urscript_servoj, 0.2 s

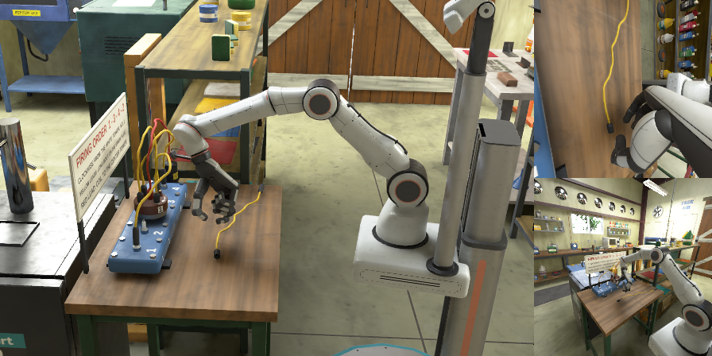R joints -4 42 71 -27 114 88, 631 115 96, -4 63 -77, -69 -58 -43, 16, tips 24 41 155, 24 93 157, 9 62 105, -14 57 94, -31 56 84. Torso joints 529. Base. Camera 121 1640 1007, 20 -88 -43, -97 -23 2
servoj([-0.0614, 0.7333, 1.2473, -0.4685, 1.9852, 1.5352])
rq_move(226)
set_thumb([0.024, 0.041, 0.155])
set_index([0.024, 0.093, 0.157])
set_middle([0.009, 0.062, 0.105])
set_ring([-0.014, 0.057, 0.094])
set_little([-0.031, 0.056, 0.084])
set_torso([0.529])
set_base([0.000, 0.000, 0.0000])

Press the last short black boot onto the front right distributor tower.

servoj([-0.0235, 0.8088, 1.1759, -0.4802, 2.1435, 1.5040])
set_thumb([0.025, 0.040, 0.155])
set_little([-0.030, 0.056, 0.084])
